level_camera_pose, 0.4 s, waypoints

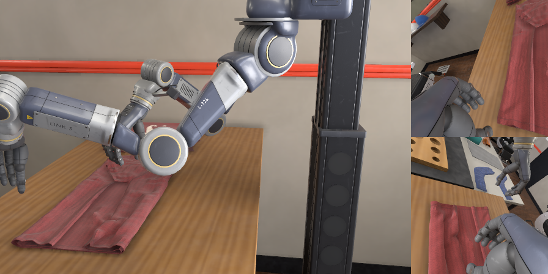R -200 347 1014, 0 100 1, -72 0 -69, 38, tips 15 20 124, 21 73 126, 4 74 125, -13 74 121, -27 76 109. L -409 346 841, 0 100 0, 51 0 -86, 38, tips 15 -21 124, 21 -73 125, 4 -73 125, -13 -74 121, -28 -76 109. Base. Camera 1309, 0 28 96, 100 0 0
R450587503500600501428500431038t500500500i500500500m500500500r500500500l500500500 L398587460500600500551500414038t500500500i500500500m500500500r500500500l500500500 B500500500

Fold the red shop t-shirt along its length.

R449604467500600500452500412038t500500501 L398604466500600500525500403038m500500499
